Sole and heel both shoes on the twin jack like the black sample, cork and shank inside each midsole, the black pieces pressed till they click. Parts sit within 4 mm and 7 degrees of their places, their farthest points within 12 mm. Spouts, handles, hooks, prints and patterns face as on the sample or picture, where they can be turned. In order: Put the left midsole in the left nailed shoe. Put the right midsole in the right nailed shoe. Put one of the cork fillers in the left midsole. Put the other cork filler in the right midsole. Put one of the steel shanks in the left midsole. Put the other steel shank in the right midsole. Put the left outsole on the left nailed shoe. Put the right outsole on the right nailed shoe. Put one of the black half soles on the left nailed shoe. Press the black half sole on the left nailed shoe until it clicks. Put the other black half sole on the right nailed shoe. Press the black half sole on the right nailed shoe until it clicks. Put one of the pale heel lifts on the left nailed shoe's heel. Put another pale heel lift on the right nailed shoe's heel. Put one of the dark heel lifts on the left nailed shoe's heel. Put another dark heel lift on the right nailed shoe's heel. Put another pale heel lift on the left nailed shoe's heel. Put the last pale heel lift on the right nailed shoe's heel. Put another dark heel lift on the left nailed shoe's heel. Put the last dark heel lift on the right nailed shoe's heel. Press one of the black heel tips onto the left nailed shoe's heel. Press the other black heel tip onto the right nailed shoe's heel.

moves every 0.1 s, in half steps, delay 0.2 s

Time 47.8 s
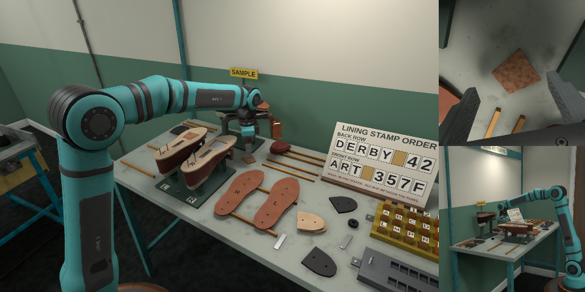C532 R520644464501600499505501600076

R500542502
R500530500
R498518500
hold
hold
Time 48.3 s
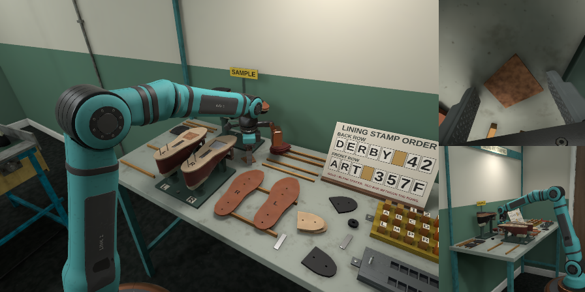C532 R521652465500600500507500600076

hold
R498498498500500500471
hold
hold
hold
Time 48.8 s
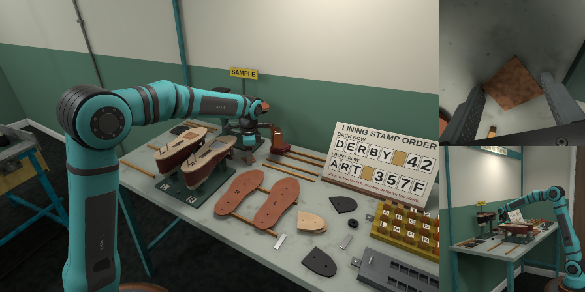C532 R521652465500600500507500600049

R498496500
R498496500500500500497
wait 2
R497478496
R499458492
R503426481500502500500
R505404469500504500500
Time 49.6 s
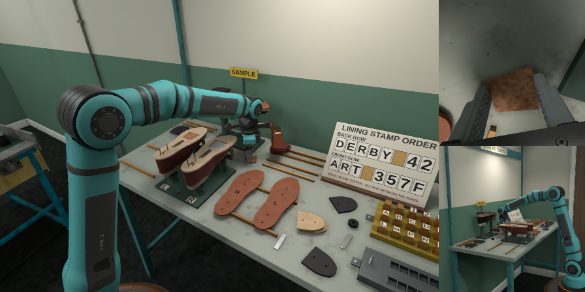C532 R521650465500600500507500600049

R502382465500508500500
R498372462500512500500
R488366463500518500500
R477366459500524500500
R459378458500530500500
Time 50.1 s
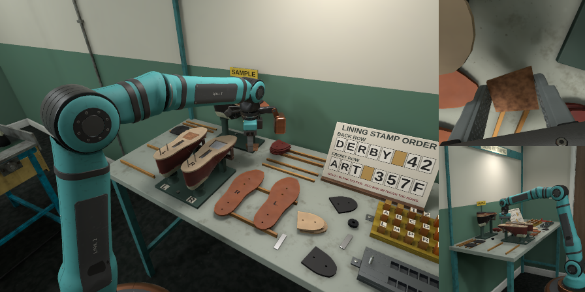C532 R521629458500600500513500599049

R438392453500534500500
R411418452500540500500
R391442451500542500500
R379466455500544500500
R380486457500542502500
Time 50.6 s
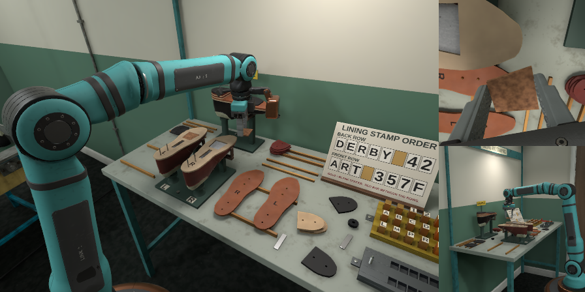C532 R509609449500600501536499593049

R393510467500534502500
R415526473500526502500
R445536483500516500500
R468536491500510500500
R485526494
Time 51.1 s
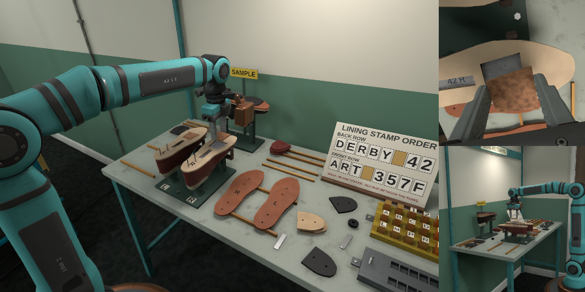C532 R490611443500600501556499583049

R493514497
hold
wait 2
R500498500
R500500502500502500500
R500502502
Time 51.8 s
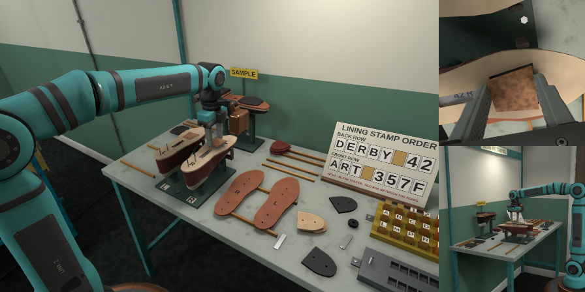C532 R488615442500600501558499582049

R500502500
R500504498
R500506498
R498508498
R498510498
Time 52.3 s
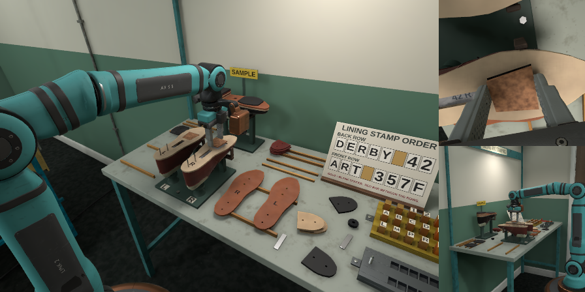C532 R489615443500600501559499581049

hold
hold
hold
hold
R498498498500500500509
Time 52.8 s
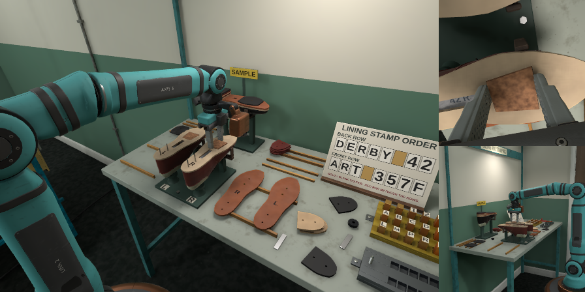C532 R489617442500600501559499581049

hold
hold
hold
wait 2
R501478494500496500500
R506460485500492500474
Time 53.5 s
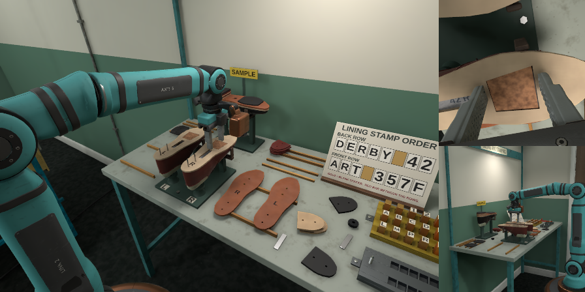C532 R489617442500600501559499581058

R516450463500482500500
R527456441500470500500
R537470419500460500500
R542484408500452500500
R545496402500448500500
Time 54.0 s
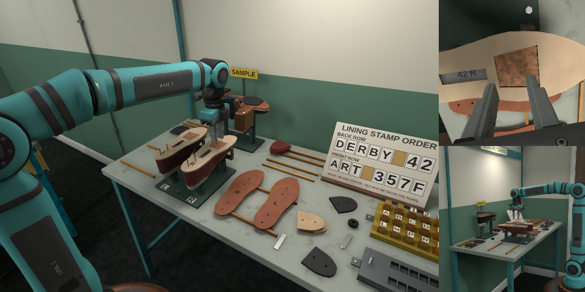C532 R492610435500600501547500588032

R544506400498448500500
R546514399498448500500
R546520397498448498500
R544526398500446498500
R544528398500446498500
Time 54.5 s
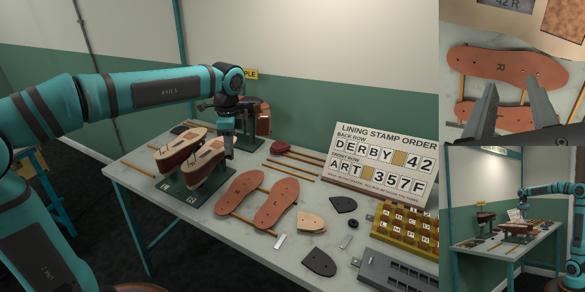C532 R502612416499600500513500599032

R544530400500446498500
R544530400498448498500
R544532400498448498500
R544532400500446498500
R544534400500446500500
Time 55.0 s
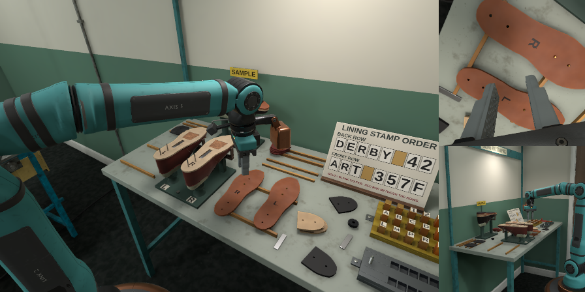C532 R512618397500600500477500597032

R544536400500446500500
R544538400498448498500
R544540400498448498500
R543544400498448498500
R543552404500448498500
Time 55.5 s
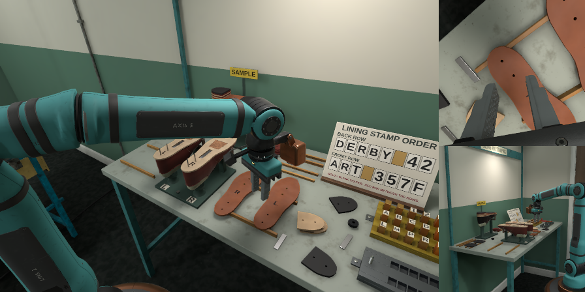C532 R521626377500600499444500583032

R537562415500456498500
R530568432500464498500
R517564455500476498500
R508554474
R502534489
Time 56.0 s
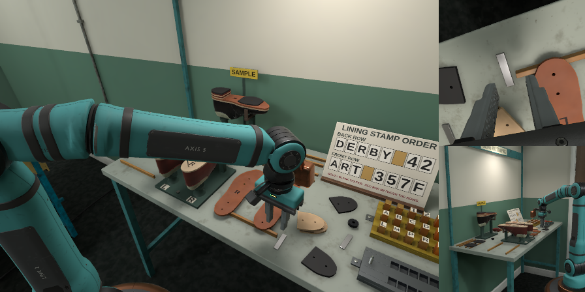C532 R529638362500600500423501563032

R499516496
hold
hold
hold
R498512498
R498526498500500502500
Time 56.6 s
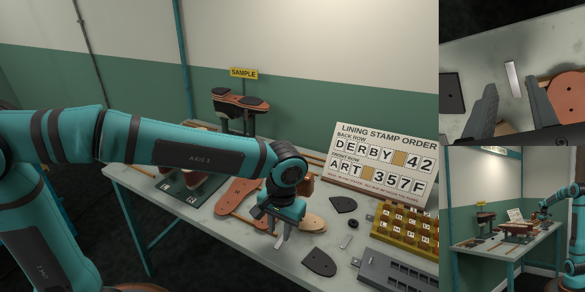C532 R530642361501600500421501562032

R498540498
R498546498
R498540498
R496532499
hold
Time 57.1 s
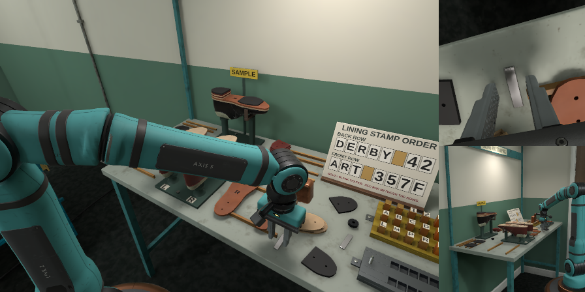C532 R529650361500600500421500562032

R498508500
hold
hold
R498498498500502500479
hold
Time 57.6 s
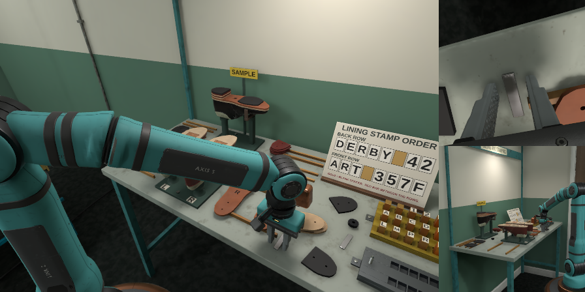C532 R529652361500600500421500562032

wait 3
R498498500500500500497
hold
hold
R496476501
R491452506
R478422524
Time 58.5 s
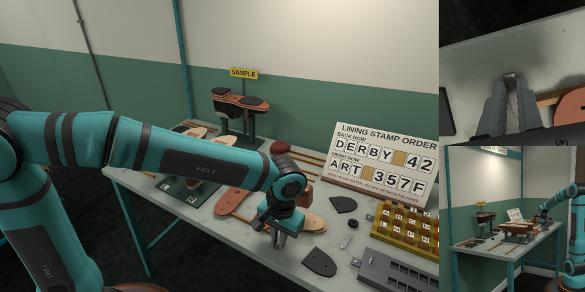C532 R529652361500600499422500562012

R463404545
R444400568
R430404582502498500500
R420412594
R415418599
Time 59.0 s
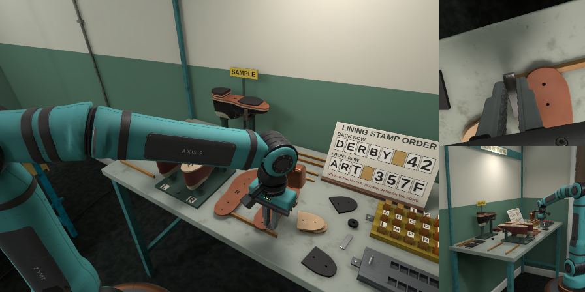C532 R522635370500600499422501562012

R411424604
R410426606
R410428608500498500500
R410430608
R412430609
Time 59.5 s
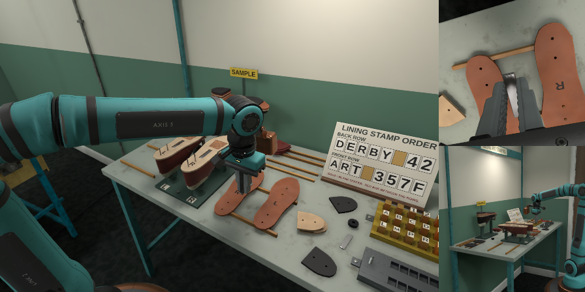C532 R505620390501600500421501561012

R412432609
R410434610502498502500
R411438612
R405448613
R401460613
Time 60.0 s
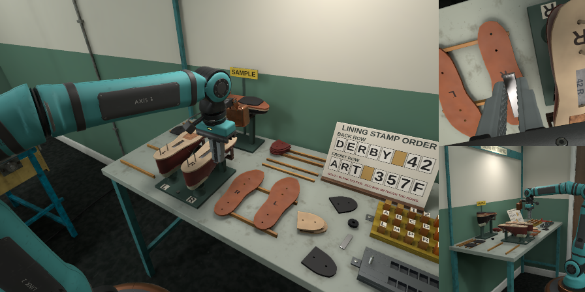C532 R488607411501600499420501560012

R394476610
R390492607502500500500
R389510601
R390526595
R404542580
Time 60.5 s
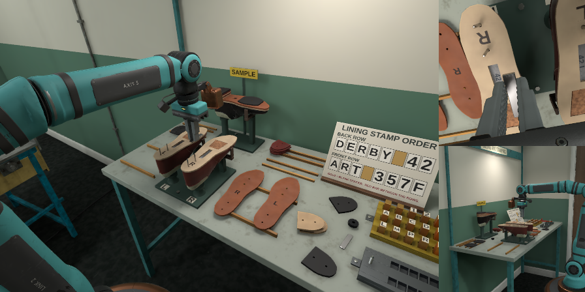C532 R467603432501600500420501560012

R419552566
R446554543
R467548524
R485532508
R494516503
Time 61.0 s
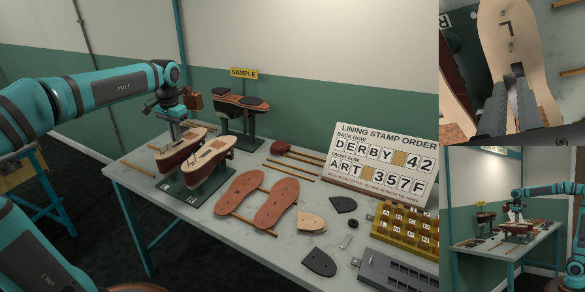C532 R453612444501600500420501560012

hold
hold
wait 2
R500498498500496502500
R500500498498494502500
hold
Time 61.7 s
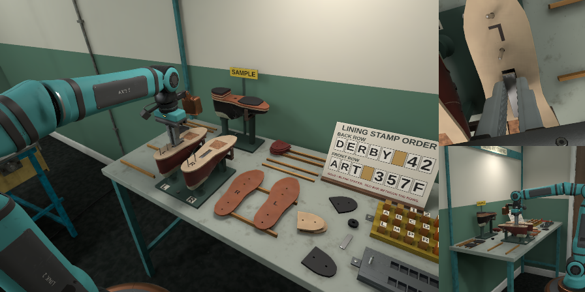C532 R452614444501600500420501560012

R498502498498498502500
R498502498
R500504498
R500506498
R500506498
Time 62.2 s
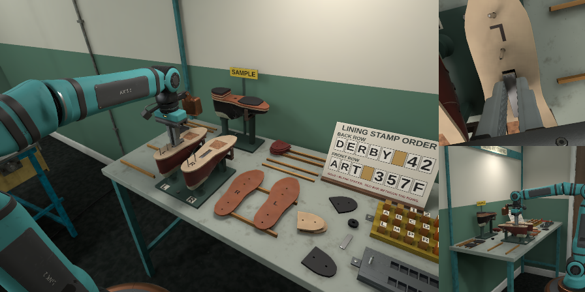C532 R452615444499600499419500558012

R500508498
R500508498
hold
hold
hold
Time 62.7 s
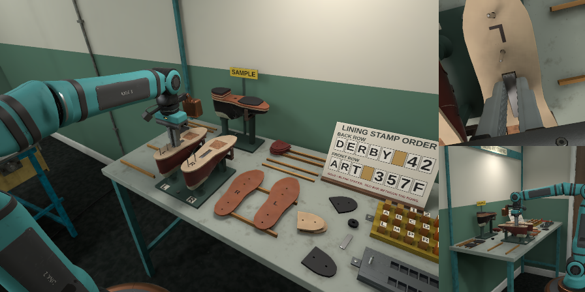C532 R452617444499600499419500558012

R498500500500500500503
R498498500500500500509
R498496498
R500496498
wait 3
R503482495
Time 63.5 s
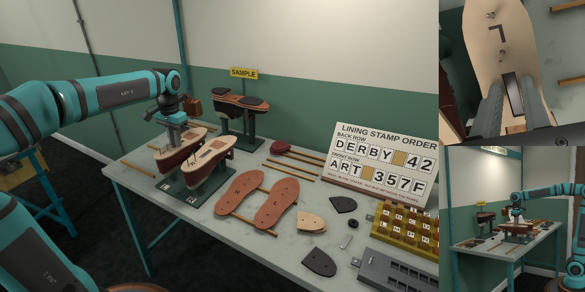C532 R452617444499600499419500558021

R513464490500500500510
R536454472
R561454454500502500500
R587464435500504500500
R603476424
R614488417500504498500
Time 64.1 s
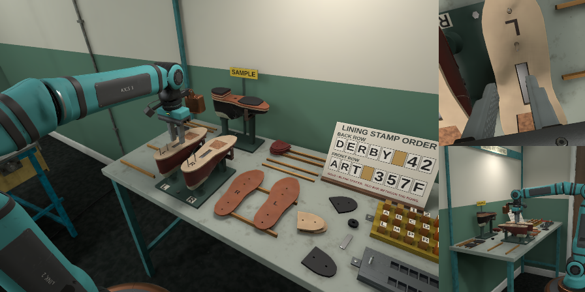C532 R458610440499600499419500559031

R618496414500504498500
R620502414500504498500
R618506414500504498500
R618512414500504498500
R617516412500504498500
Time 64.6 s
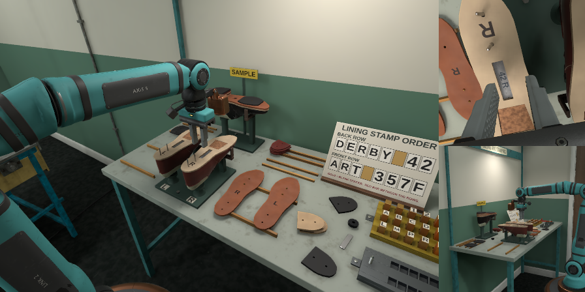C532 R481609425499600500421499561031

R618522414498504498500
R618526414498504498500
R618528414498504498500
R618530414500504498500
R618530414500504498500
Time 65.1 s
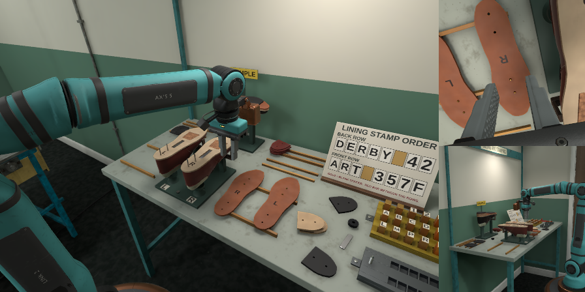C532 R504612409499600500423499563031

R616530414500504498500
R616532414498506498500
R616532416
R616534416498504498500
R616532416500504498500
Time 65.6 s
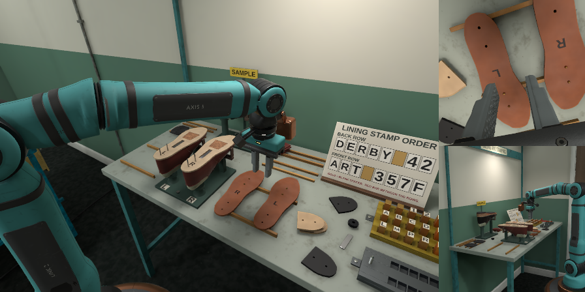C532 R528619393499600500425500566031

R614532417500504498500
R614534417500504498500
R614536417498504498500
R614538417498504498500
R610542419500504498500
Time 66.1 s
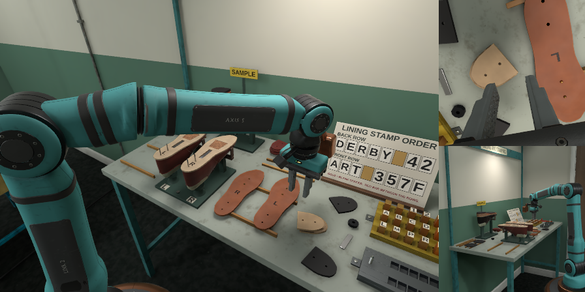C532 R551625377500600500427500568031

R603548424500504498500
R585554436
R565558451
R539554467
R519546483
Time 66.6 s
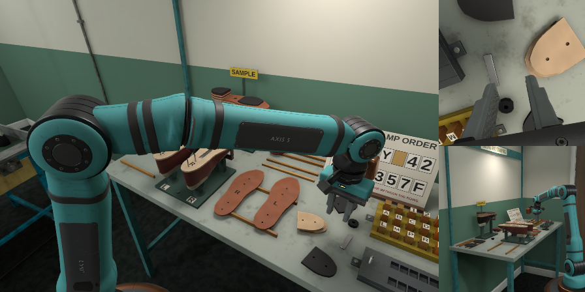C532 R572635363500600499428500570031

R507530493
R501514496500502500500
hold
hold
hold
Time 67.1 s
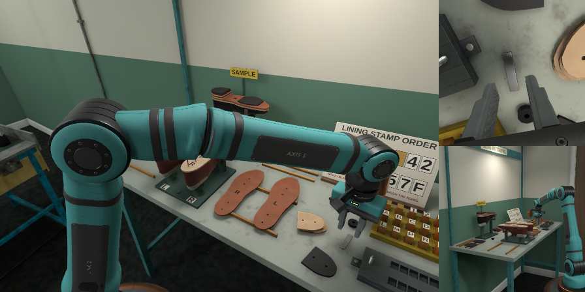C532 R576642361500600499429500570031

R498512498500502500500
R498526498502504500500
R500540498502506500500
R500544498502506498500
R500540498
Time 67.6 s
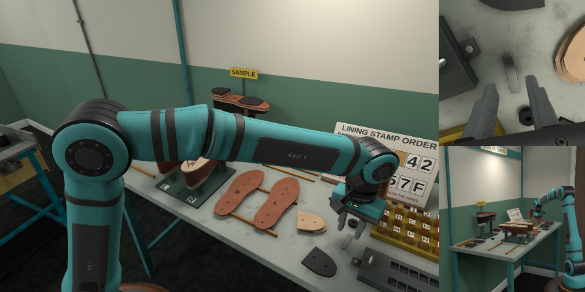C532 R576645360500600500430500571031

R498532500
R498518500
hold
hold
R498498498
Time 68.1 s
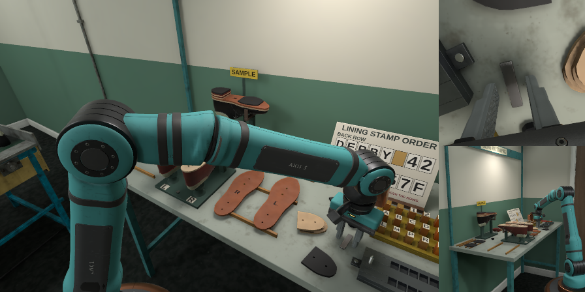C532 R576652360500600500431500573031

R498498498500500500479
hold
hold
hold
hold
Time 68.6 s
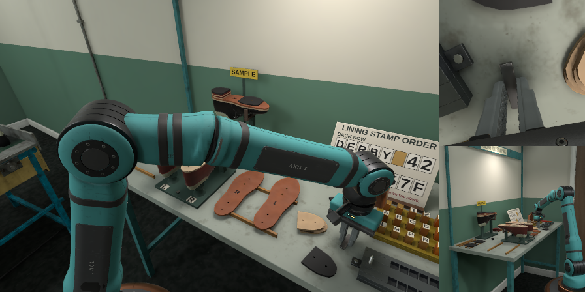C532 R576652360500600500431500573012

R498498498500500500497
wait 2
R494476503
R489456508
R467432524
R442422540500498500500
R416422558500496500500
R400428571500494500500
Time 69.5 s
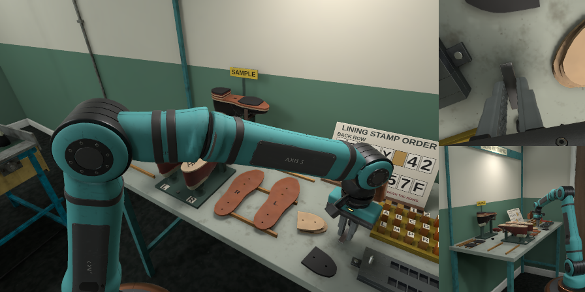C532 R572644363500600500431500573012

R391438578500494500500
R386444581500494500500
R386448581502494500500
R384450582502494500500
R384452582502494500500
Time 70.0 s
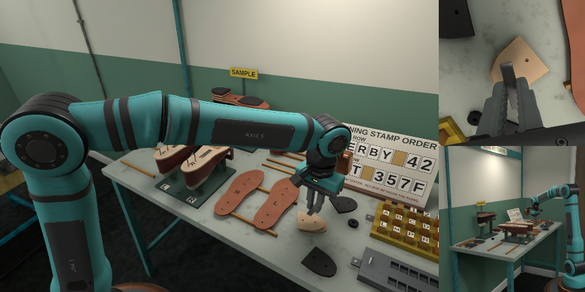C532 R552632378501600499428501570012

R382452584500494500500
R382452584500494500500
R382452584500494502500
R382452584502494502500
R384450584502494502500
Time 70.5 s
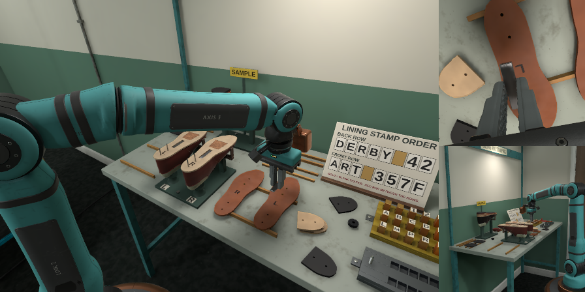C532 R529623394501600499426501567012

R384452584502494500500
R384452584500494500500
R382454584500494500500
R382456584500492502500
R382462584
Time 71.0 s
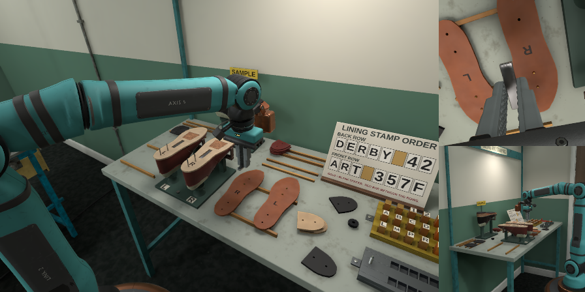C532 R506614410501600499423501564012

R385470579502494502500
R396488572502494500500
R412506559
R438522541
R463530524
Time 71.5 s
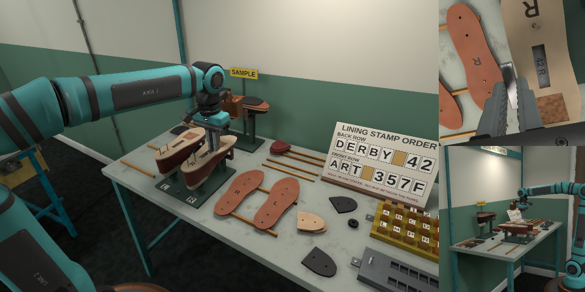C532 R485610425502600500420501560012

R484524511
R492512503
hold
hold
hold
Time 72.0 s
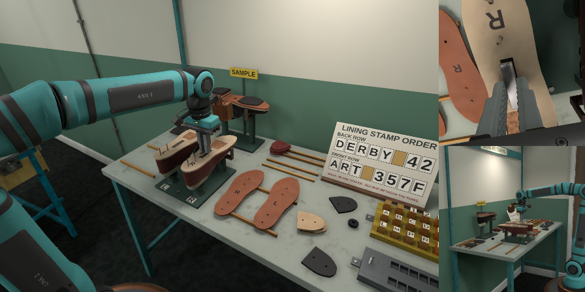C532 R480614428501600500420501560012

R500500498
R498504498502498500500
R498508498
R498510498
R500510498500500500500
R500510498
hold
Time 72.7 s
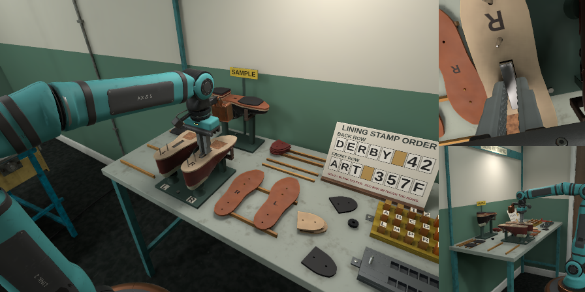C532 R480616428501600501419500559012

hold
R498500498
hold
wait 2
R498498500500500500503
R498496500500500500509
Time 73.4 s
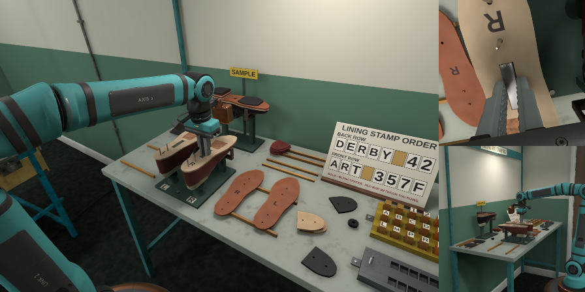C532 R480617427501600501420501559012

hold
R500496498
hold
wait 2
R501480496
R507462491500500500540
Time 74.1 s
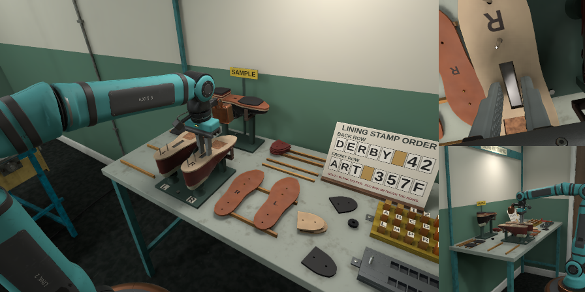C532 R480617428501600501420500559021

R524452474500500500540
R545454454500500500540
R570470432500500500524
R588486417
R598508407
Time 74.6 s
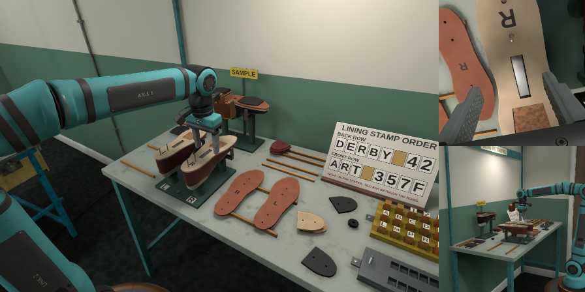C532 R485610423501600501420500559080

R602524404
R602538404
R600548405
R596558407498500498500
R593564410
